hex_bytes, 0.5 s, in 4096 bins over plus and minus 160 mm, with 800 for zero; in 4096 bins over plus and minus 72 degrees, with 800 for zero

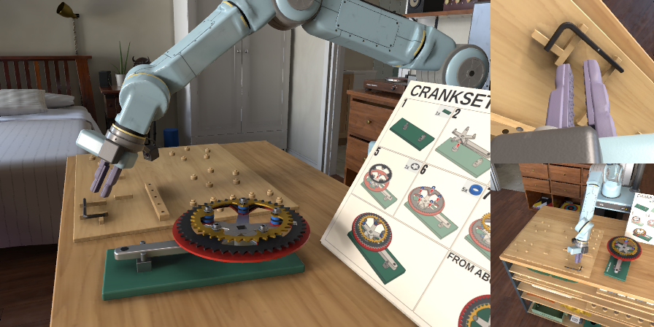R -257 266 712, -42 89 -17, -89 -37 28, 10. Base. Camera 1156, 0 29 96, 100 -1 0

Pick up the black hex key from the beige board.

74E8D591F7BE8214A6DCF800800800
